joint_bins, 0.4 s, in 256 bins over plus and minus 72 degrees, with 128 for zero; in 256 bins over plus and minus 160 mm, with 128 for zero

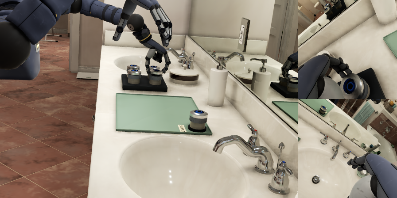R joints 85 88 -39 119 -92 102 -141, 391 -420 335, 0 0 -100, 98 -20 0, 96, tips 15 -12 123, 21 106 124, 4 106 125, -13 107 122, -28 104 102. L joints 96 59 -104 100 61 -56 56, 606 307 86, 0 0 -100, -100 -7 0, 52, tips 15 -11 124, 24 -77 125, 6 -78 125, -10 -42 57, -22 -41 52. Torso joints 711. Base. Camera 202 -1426 497, 21 93 -29, 98 -19 8

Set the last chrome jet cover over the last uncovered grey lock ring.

128 128 128 128 128 128 128 255 128 128 128 128 128 128 128 128 128 128 128 128 128 128 128 127 128 128 128 127 129 129 99 128 128 128 128 128 128 128 128 128 128 128 128 128 128 128 128 128 128 128
